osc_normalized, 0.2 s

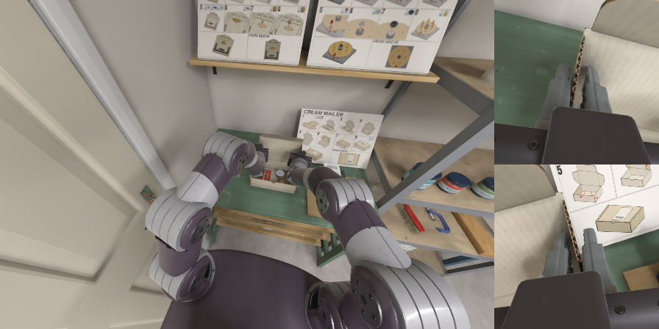R 638 -105 174, 94 -11 -32, -12 -99 0, 16. L 639 101 174, 94 10 -33, 10 -99 1, 17. Base. Camera 19 18 740, 64 15 -75, 23 -97 0

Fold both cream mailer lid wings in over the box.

[0.000, 0.000, 0.000, -0.001, 0.004, 0.002, 0.72, 0.000, 0.000, -0.001, 0.003, -0.012, -0.001, 0.71, 0.000, 0.000, 0.000]
